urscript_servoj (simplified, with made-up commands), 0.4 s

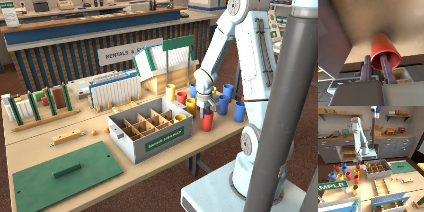R joints 26 29 14 129 -25 28 -8, 433 -99 87, -1 -1 -100, 6 -100 1, 19. Torso joints 512. Base. Camera -241 535 661, 75 -44 -50, -53 -85 -3
servoj([0.4564, 0.5055, 0.2468, 2.2499, -0.4365, 0.4893, -0.1406])
rq_move(187)
set_torso([0.512])
set_base([0.000, 0.000, 0.0000])

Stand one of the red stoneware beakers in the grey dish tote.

servoj([0.4557, 0.5067, 0.2470, 2.2512, -0.4396, 0.4861, -0.1436])
rq_move(254)
